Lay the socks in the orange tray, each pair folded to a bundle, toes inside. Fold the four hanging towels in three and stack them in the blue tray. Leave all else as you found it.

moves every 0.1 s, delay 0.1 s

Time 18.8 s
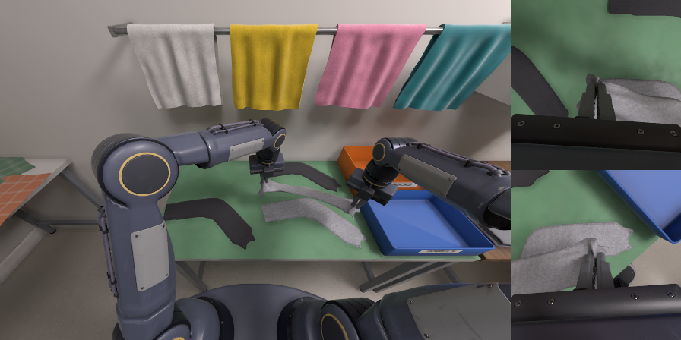C544 R590621335503600502572500431003e585534260 L514621362498599514599500515003e462541300 E500545

R518533495 L516533496
R515530494 L513530495500500500500
R510526494 L510526494
R506522494 L506522494
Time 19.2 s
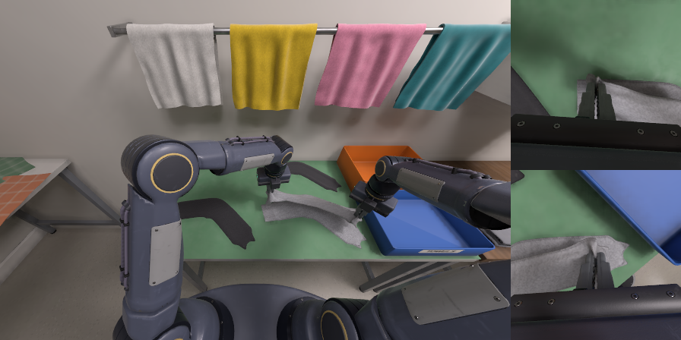C544 R597634333502600502572500431003e585534266 L521634361497599514599501515003e468544304 E500545

R502519494 L503519495
R500517494 L501517495
R499516494 L501516494
R498515494 L501515493
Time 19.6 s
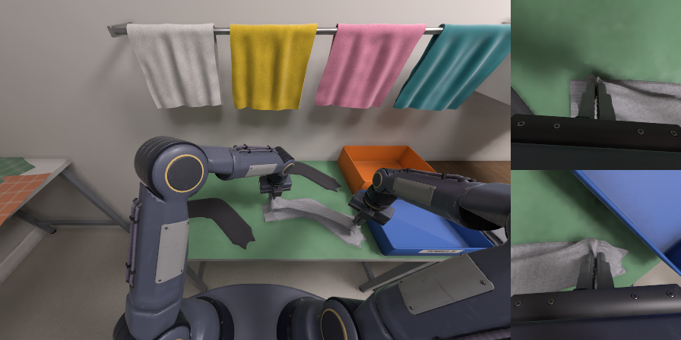C544 R598643331503600502572500431003e585535269 L522642359498599514599500515003e471546306 E500545

R498513494 L500514493
R498512493 L500513493
R497510493 L500510494
R496508493 L500507493
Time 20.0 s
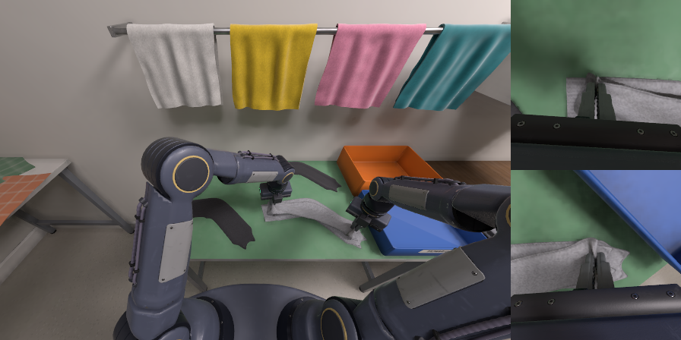C544 R597648329503600502572500431003e585535272 L523648356497599514599500515003e473547307 E500545

R495506493 L499505493
R496503495 L499503494
hold
R499499499
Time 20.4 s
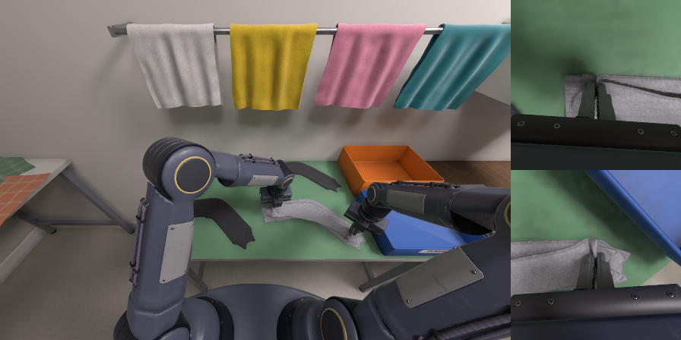C544 R596651327503600502572500431003e585535272 L523650354497599514599500515003e474547306 E500545

hold
hold
hold
R499499499
R498499499
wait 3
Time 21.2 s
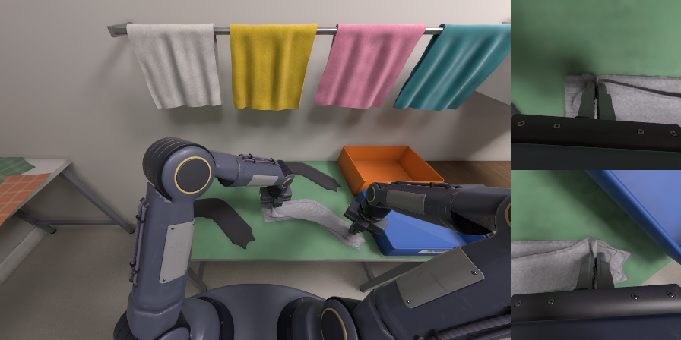C544 R596651327503600502572500431003e585535272 L523650354497599514599500515003e474547306 E500545

R499501499501500500510 L499500499500500500510
R499502499 L499501499
L499501498
hold
L499500499
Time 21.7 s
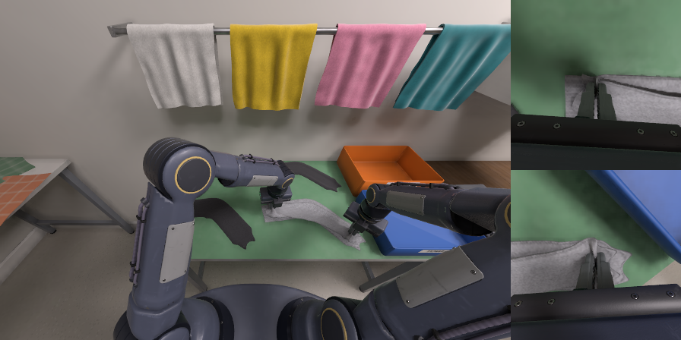C544 R596651327503600503572500431005e585535272 L523651354497599514599501515010e474547306 E500545

R499500498500500500506 L499500499500500500506
hold
R499500498500500500505 L498500499500500500506
L498500499
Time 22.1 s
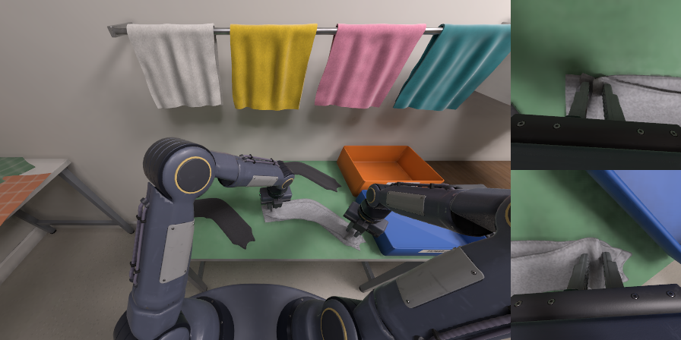C544 R596651327502600503572500431019e585535272 L523651354497599514599501515019e474547306 E500545

R500500498500500500506 L498500499500500499506
hold
R499500498500500500506 L498500498500500500506
hold
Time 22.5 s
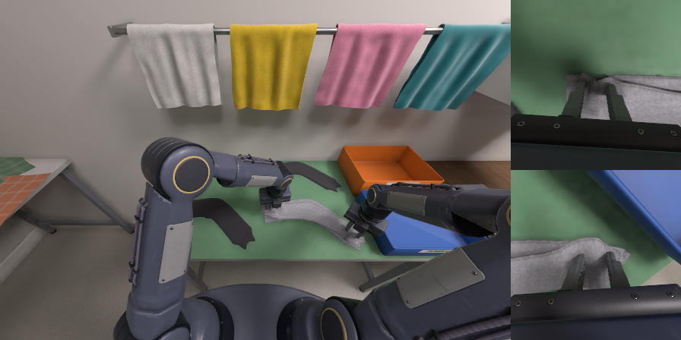C544 R596651326502600503572500431029e585535272 L522651354498599514599500515031e473547306 E500545

R499500498500500500506 L499499498500500500506
hold
R500500498500500500505 L498500499500500500506
L498500499
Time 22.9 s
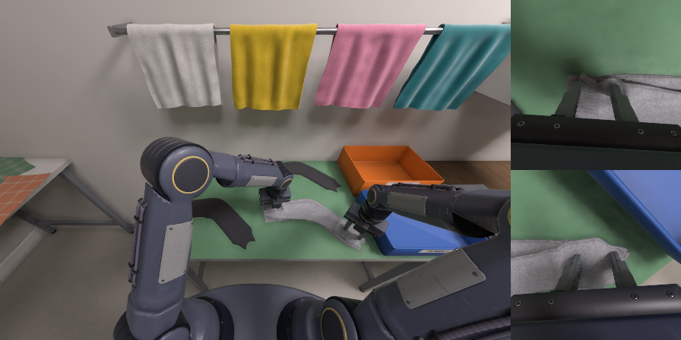C544 R596651326502600503572500431040e585535271 L522651353498599513599500515042e473547306 E500545

hold
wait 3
R499499499 L499499499
R499494499 L499494498
R499488498 L499488498
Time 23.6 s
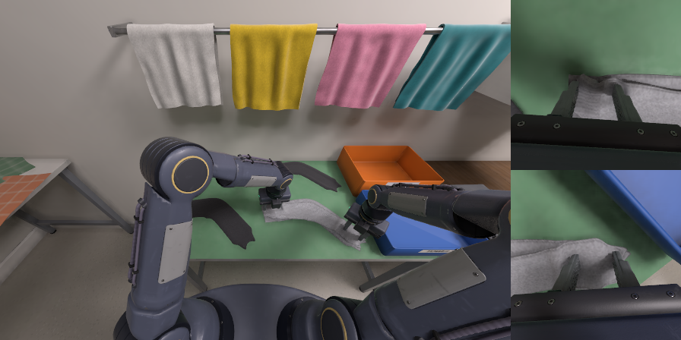C544 R596651326502600503572501431045e585535271 L522651353498599513599500515048e473547306 E500545

R500484499 L499485498
R499484499 L499485499
R499485500 L500485499
R499486500 L500486499
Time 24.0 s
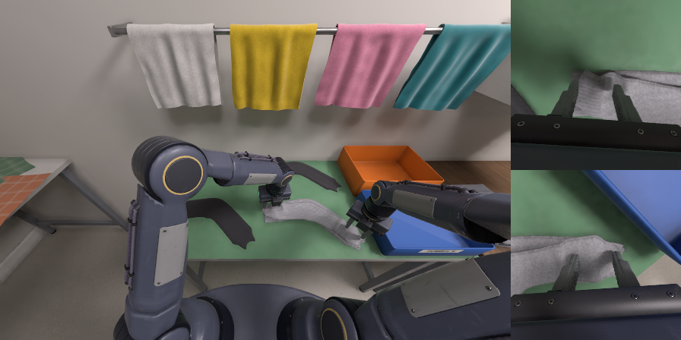C544 R596646325502600503572500431045e585534266 L522646353498599513599500515048e471545304 E500545

R499490499 L499491499
L499496499
hold
hold
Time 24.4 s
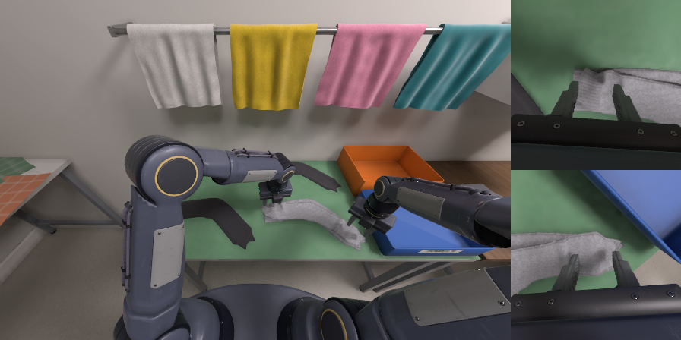C544 R596642326502600503572500431045e585534263 L522642353498599514599500515048e470544303 E500545

hold
R498502496499499500503 L493495498499500500500e491498501
R497504492499499501505 L487491496498501499500
R496506490499499501500 L484488496497501499500
R497506491499499501503 L485489496497500499503
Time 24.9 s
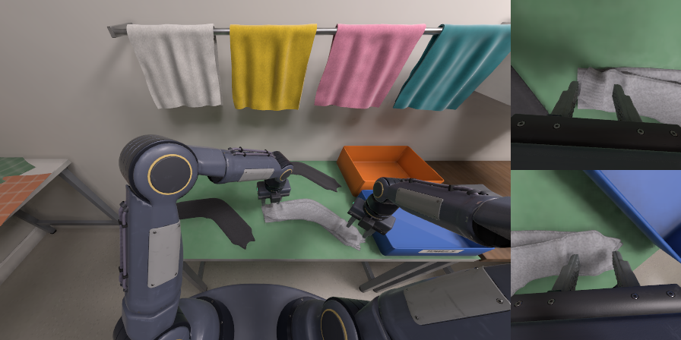C544 R595644324502600502573500432049e585534264 L519641352498599512599500514048e467543303 E500545

R497506493499498501500 L486490496497500500500
R498506495499499501500 L486491497497500500500
R499507496 L486492496
R499508498 L486492496498500500500
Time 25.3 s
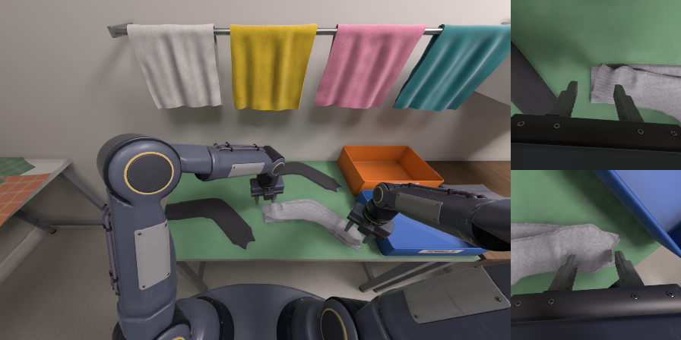C544 R594646322500600501574500433052e585534264 L514636351499600508599500514051e462542301 E500545

R499508498 L487493496
R500508499 L488493497
R500508499 L488494497
R500507499 L488495498499500500500
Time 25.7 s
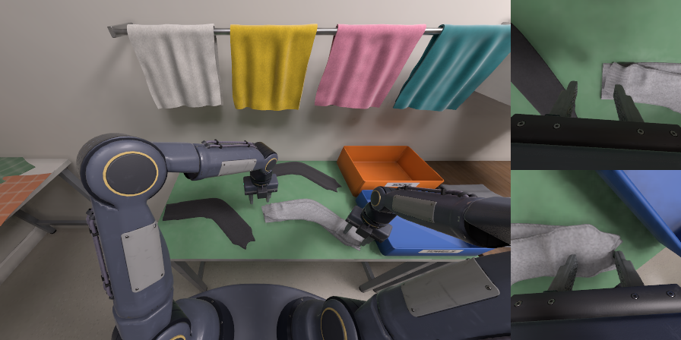C544 R595650321500600500574500433052e585535267 L509634349499600506599500514051e457540299 E500545

R500504499 L492497498
R500502499 L497498499
hold
hold
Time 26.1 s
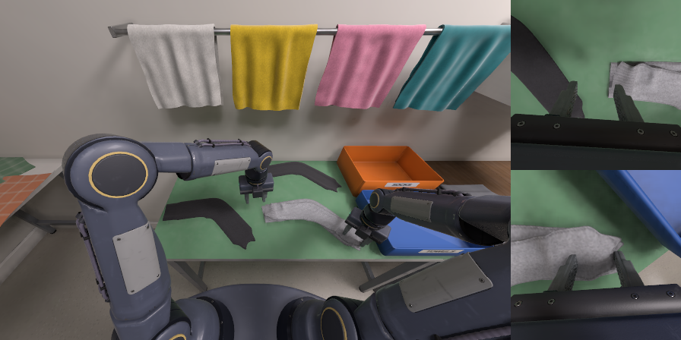C544 R595652321500600501574501433052e586535269 L506632349499600505599501514051e455539298 E500545

R500502499499500499490
R500502499499500499490
R500501499500500500490
R500502499500500500500
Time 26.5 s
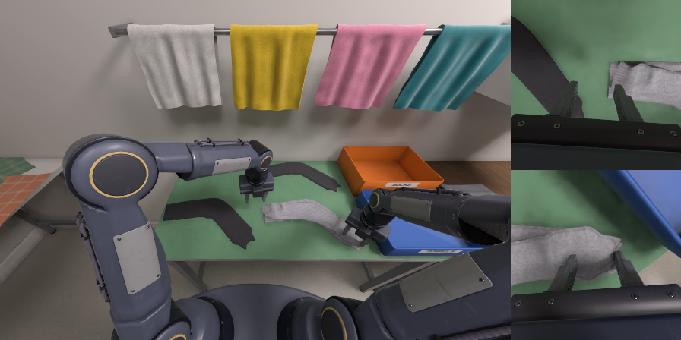C544 R595652321500600500574501433048e586535269 L506632349499600505599501514051e455539298 E500545

R500502499499500499503
R500501499499500499500
R499502499500500500492
R498502500500500500500
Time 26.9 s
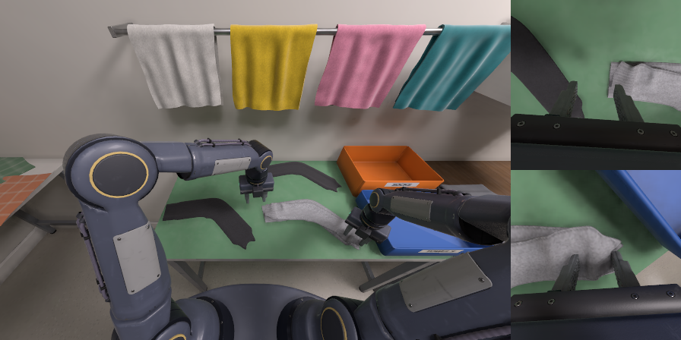C544 R595652321500600500574501433045e586535269 L506632349499600505599501514051e455539298 E500545

R497501501499500499490
R497501501
R497502501
R497502501500500500490
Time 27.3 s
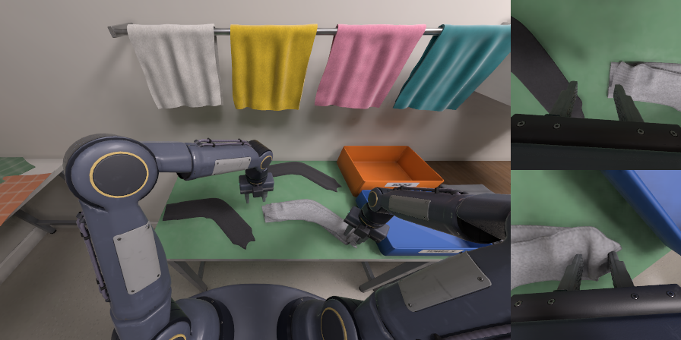C544 R594652322500600500574500433035e586535270 L506632349499600505599501514051e455539298 E500545

R497502501500500500490
R498502501500500500497
R497502501500500500490
R497502501
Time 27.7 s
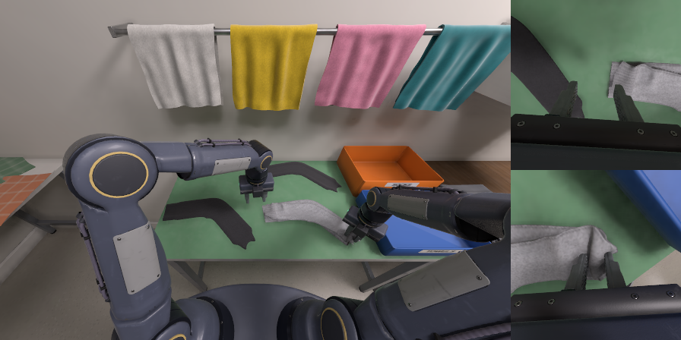C544 R593652323499600501574501433017e585535270 L506632349499600505599501514051e455539298 E500545

R497502501499500499495
R496502502
R497502501500500500496
R497502501
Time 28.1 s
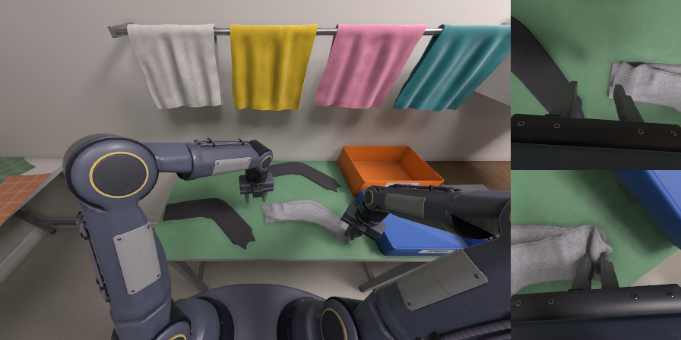C544 R592652324500600500574500433007e585535271 L506632349499600505599501514051e455539298 E500545

R497502501
R496502502
R496502502
hold
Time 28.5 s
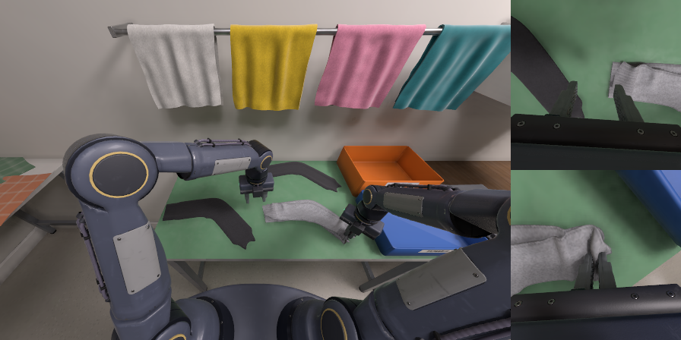C544 R591652325500600500574500433007e585535272 L506632349499600505599501514051e455539298 E500545

hold
R498502499
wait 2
R497494500499499499500
R497487501498498498500
R496483503498498497500
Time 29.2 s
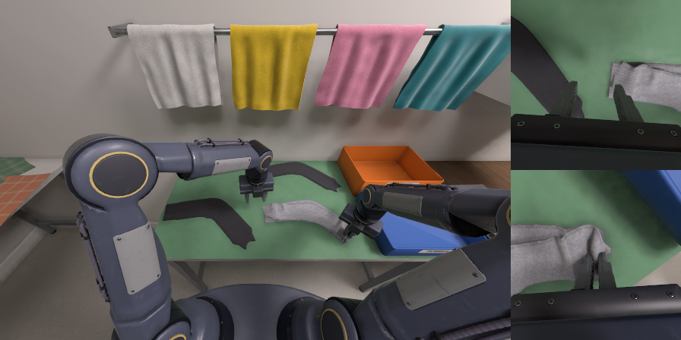C544 R591651325500600500574500433006e585535271 L506632349499600505599501514051e455539298 E500545

R496482503498499497500
R496484503498498497500
R495486503498498498500
R494487505498498497500
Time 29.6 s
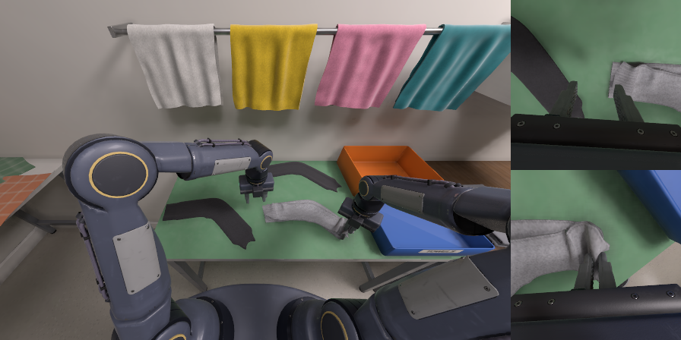C544 R589644326504600497576495435006e584534269 L506632349499600505599501514051e455539298 E500545

R493488506497497497500
R493489506497497497500
R492489507498497497500
R491490508498496497500
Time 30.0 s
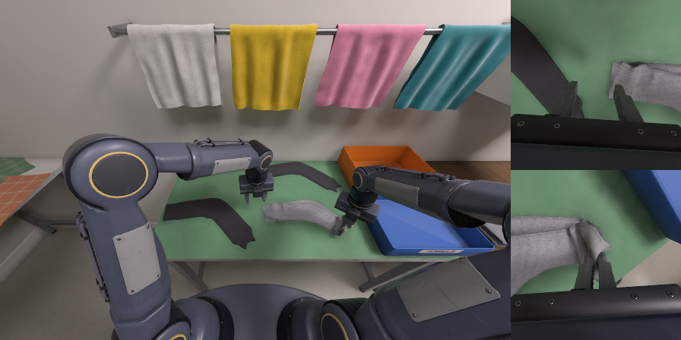C544 R587640329508599493578489438006e584534270 L506632349499600505599501514051e455539298 E500545

R490491508498496497500
R489492509498497497500
R489493509498497497500
R489495509497497497500
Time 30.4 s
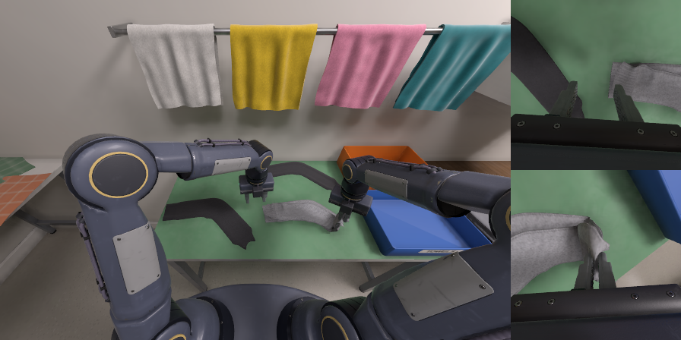C544 R583636333513599491581484443006e582534273 L506632349499600505599501514051e455539298 E500545

R489496508497497497500
R488498508498496497500
R487500508499496496500
R487501508499497496500
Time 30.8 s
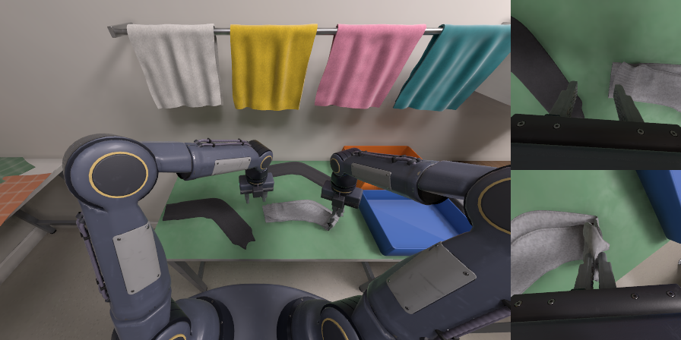C544 R578634336518598488582479448006e580535278 L506632349499600505599501514051e455539297 E500545

R486502508498497497500
R485503508498496497500
R485504508498496497500
R486504507498497496500
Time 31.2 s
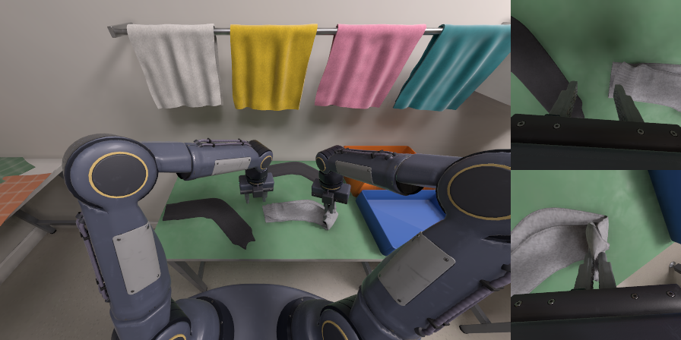C544 R573635340523596487584473452006e576536284 L506632349499600505599501514051e455539297 E500545

R486504507498497496500
R487504506499497497500
R488505506499496497500
R489506505499497497500
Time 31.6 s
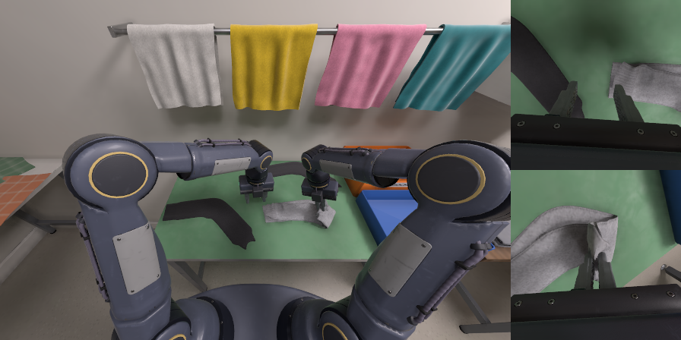C544 R567637343529595485584468457006e572537291 L506632349499600505599501514051e455539297 E500545

R490507505499498497500
R491508504499498497500
R491509504499498497500
R492510503499498498500
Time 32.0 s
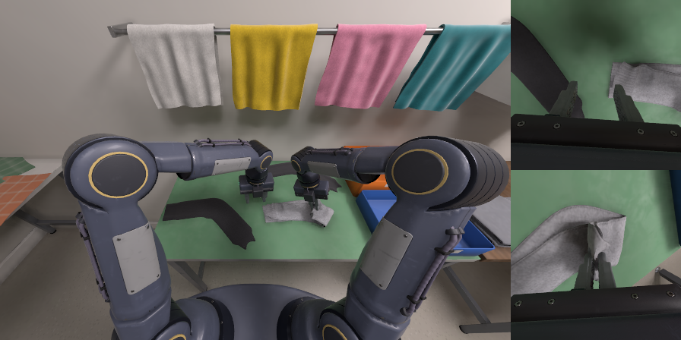C544 R563641346534593485584463461006e568539296 L506632349499600505599501514051e455539297 E500545

R492511503499498498500
R493512503499498497500
R494511503499499497500
R496507501499499498500
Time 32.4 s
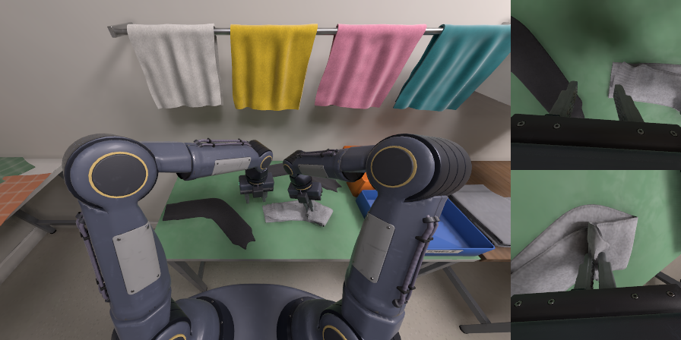C544 R560645347537591484584459464006e564542302 L506632349499600505599501514051e455539297 E500545

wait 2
R500500499
R500500499
R500500499500500500504
R499501500500500500515
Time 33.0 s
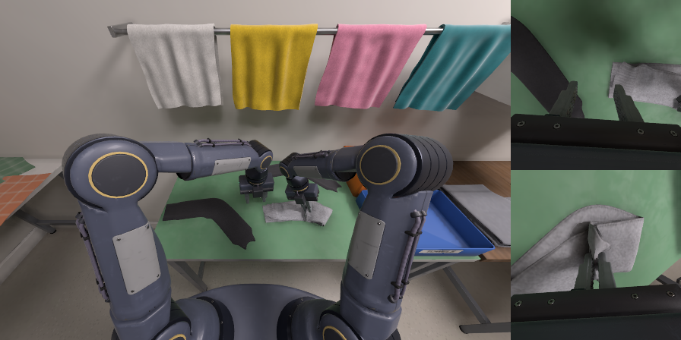C544 R559647348539591484583458465006e562543304 L506632349499600505599501514051e455539297 E500545

hold
R498501500500500500522
R496500501
R494500502500500500505
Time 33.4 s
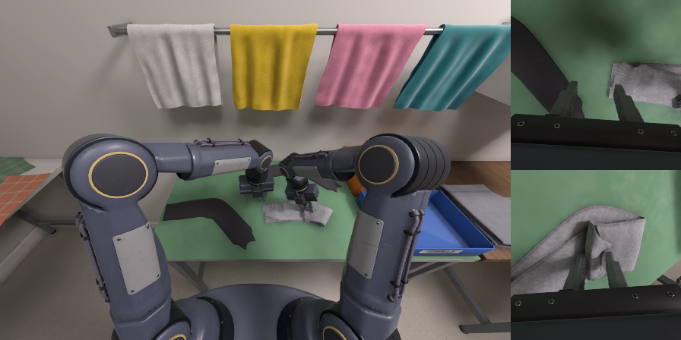C544 R559648348539591483583458465028e561543304 L506632349499600505599501514051e455539297 E500545

R493499503
R492499503
R489499503
R487499504
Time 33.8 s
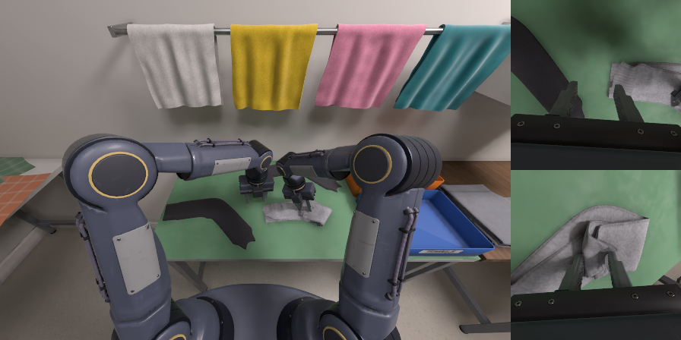C544 R556648349539591483583457465033e560544305 L506632349499600505599501514051e455539297 E500545

R487498505
R489498504500500500504
R492493502501500502500
R495488501503500505507
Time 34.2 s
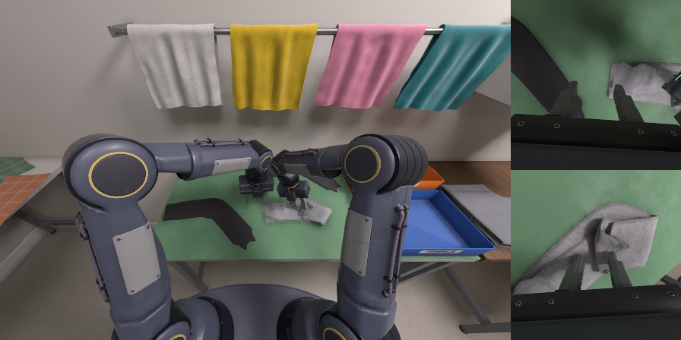C544 R551648351539590483583457465033e557545307 L506632349499600505599501514051e455539297 E500545

R498481499504500508500
R499477499503500508506
R505475497503500508500 L502501499
R514476495504500509507 L505504498499500499500
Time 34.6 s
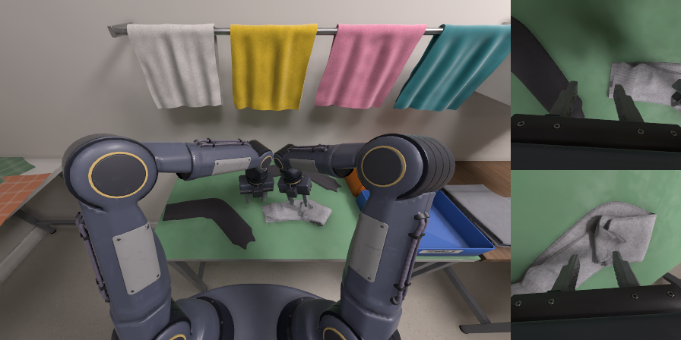C544 R550641352531594487587467463046e562542302 L506632349499600505599501514051e455539297 E500545

R529477491505500511500 L510507498
R540478488504500511506 L514511498499500500500
R546480486504500510500 L517514497498500500500
R545485486504500510500 L517515497
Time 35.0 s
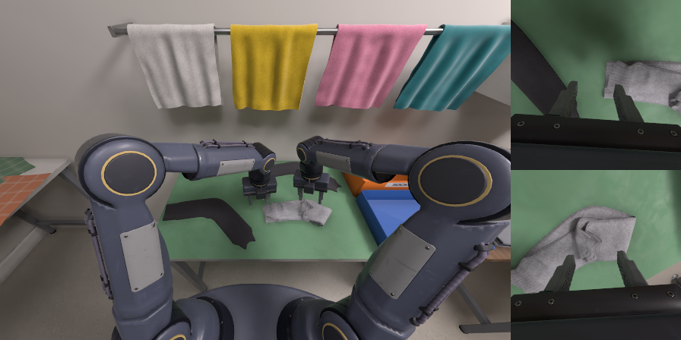C544 R560631349517598493591482462059e574537288 L509635348499600504599500514051e458541300 E500545

R539491487504500508500 L515514497
R532496489503500506500 L513514497499500500500
R526499490502500505500 L511514497
R523500490502501504500 L510515498499500499500
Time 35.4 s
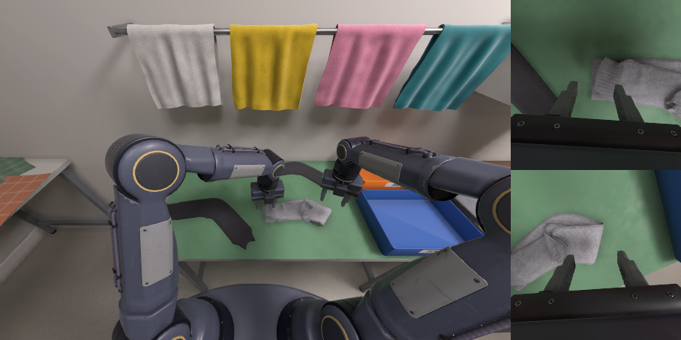C544 R576627344505600498592495462059e582535275 L516642348499600502599501514051e464544304 E500545

R515499492501500503500 L507511498499500499500
R507499496
R501499499500500500500
hold
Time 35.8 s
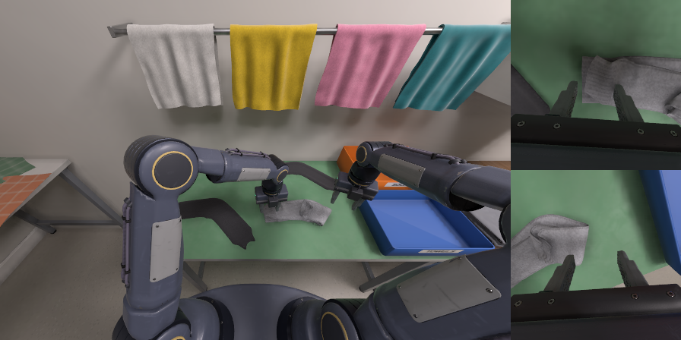C544 R583627341500600500592500462059e584535271 L519646347500600500599500514051e467546306 E500545

R499499499 L499499499500500500497
L499503500500500500497
L499509501
L499513501
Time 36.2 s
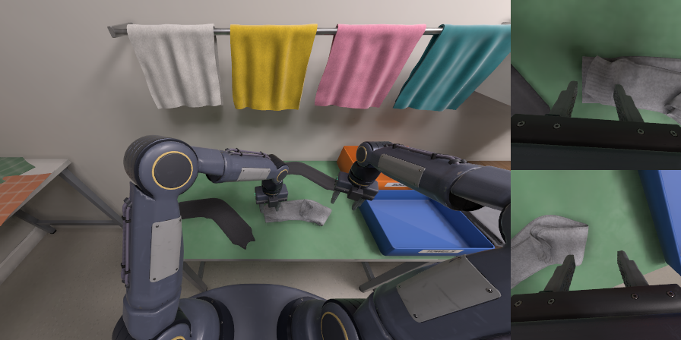C544 R584627341500600500592500461059e584535271 L519647347500600500599500514051e467546307 E500545

L499514501500500500497
L499511501
hold
L499502499500500500496
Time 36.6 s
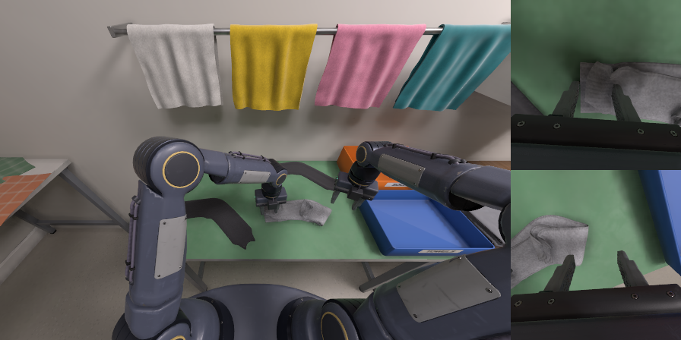C544 R584627341500600500592500461059e584535271 L519652348500600500599500514046e468548309 E500545

hold
L499502499500500501495
hold
L498502499500500501490
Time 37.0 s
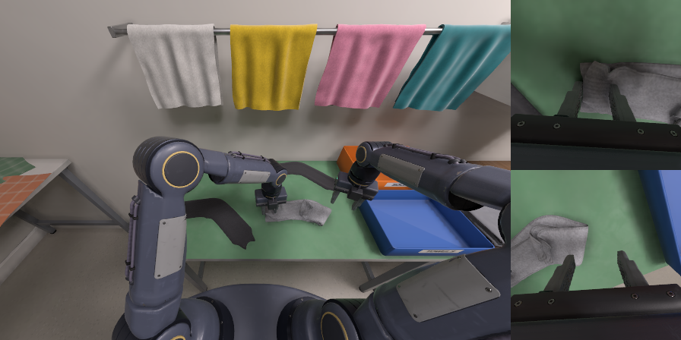C544 R584628341500600500592500461059e584535271 L519652348500600500599500514037e468548309 E500545

L499502499500500500490
L500502499
L501502499500500501497
L502502499500500501490
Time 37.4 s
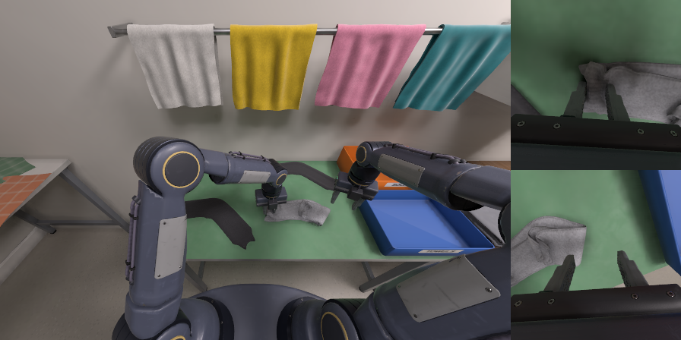C544 R584627341500600500592500461059e584535271 L520652348500600500599499514027e468548309 E500545

L503502499
L502502499500500500495
L503502499
L502502499500500500493
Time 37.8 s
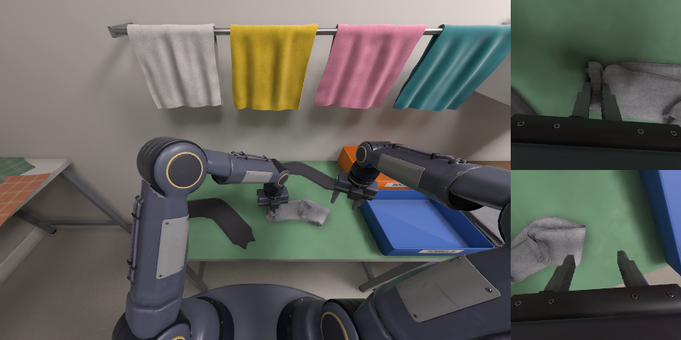C544 R584627341500600500592500461059e584535271 L521652349500600501599500514013e470548309 E500545

L503502499499500500493
L503502499
L503502499
L503502499
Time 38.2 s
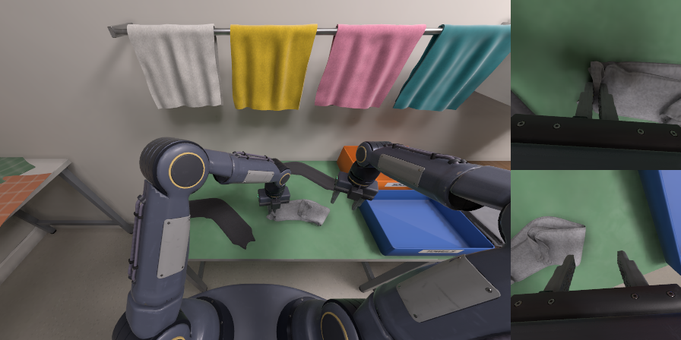C544 R584627341500600500592500461059e584535271 L522652349500600500599500514008e470549309 E500545

L503502499
L503502499
L502502499
hold
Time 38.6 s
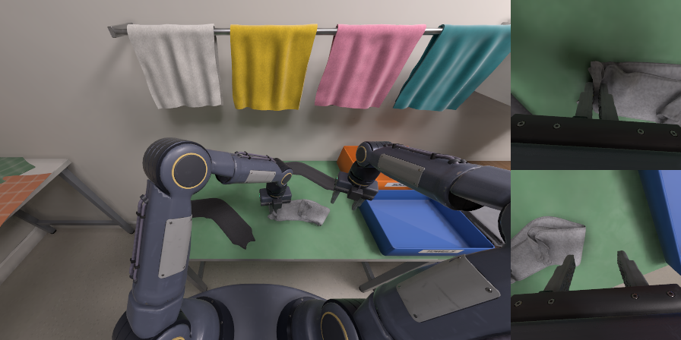C544 R584627341500600500592500461059e584535271 L524652349500600500599500514007e471549310 E500545

hold
R507495498500499500500 L500494499500501502500
R515492497500498500500 L501487499500501503500
R519490497500498500500 L503482499500501503500
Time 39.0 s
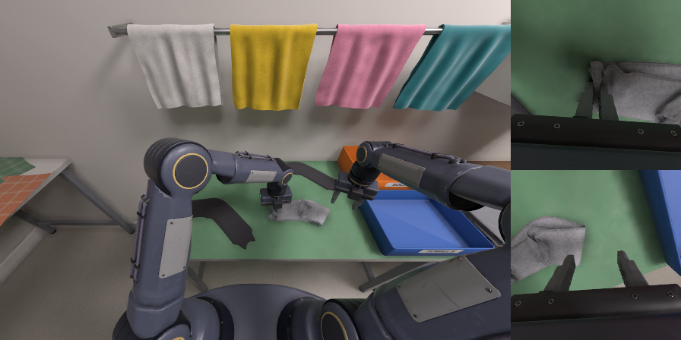C544 R585627341500600500592500462059e584535270 L524651349499600500599501513007e472549309 E500545

R519491497500498500500 L503481500500502503500
R519492497500498500500 L504482500500502503500
R520493497500497499500 L505483499500502503500
R522492498500497499500 L507483499500503504500
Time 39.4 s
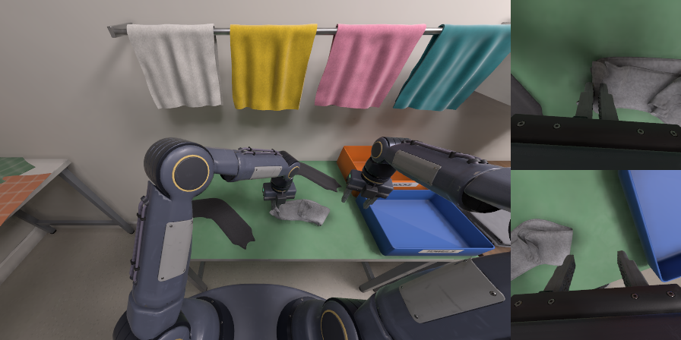C544 R593624340499600500593500464059e585535268 L525644349494600500599506511007e473548307 E500545

R523493497500497500500 L509483499500505504500
R524494498501497500500 L512483499500506505500
R524494497501497500500 L514483499500506505500
R524494497500497500500 L516484499500506505500
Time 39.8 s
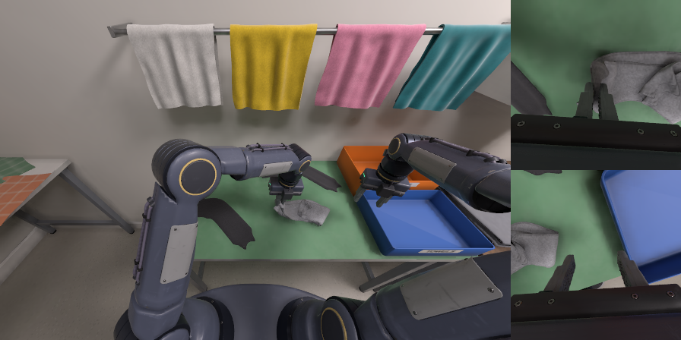C544 R603621340500600500595500469059e585535268 L529637349488599500599512505007e477548306 E500545

R524495497500497499500 L518486500500506505500
R523496498500497499500 L518490500500506505500
R521496498500497500500 L517493499500506505500
R519497498 L517497499500506504500
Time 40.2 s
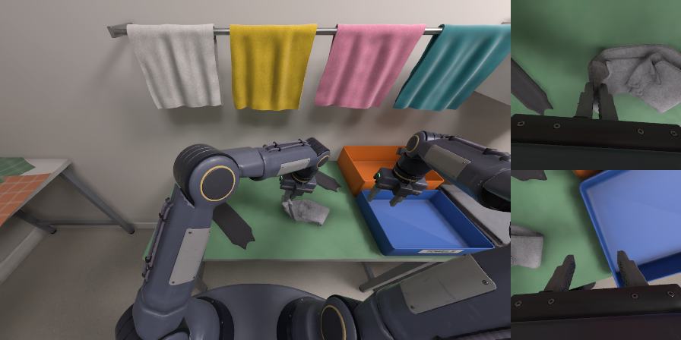C544 R613619339500600500596500473059e586535269 L537631349481598501598519496007e485552306 E500545

R518497498500498500500 L517500499500506504500
R517497497500497499500 L516502498501506504500
R517497497 L516502497501506504500
R516498497500498500500 L516503495501506503500
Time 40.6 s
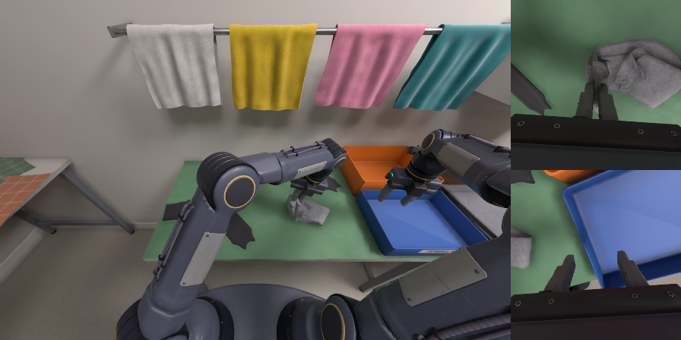C544 R621618338500600500597500477059e587536271 L544631349475597503596525488007e494557306 E500545

R515498498500498500500 L516504495501506503500
R513498498500497500500 L516505495501506504500
R512498498 L516505496501506504500
R509499499500498499500 L515505495501506503500
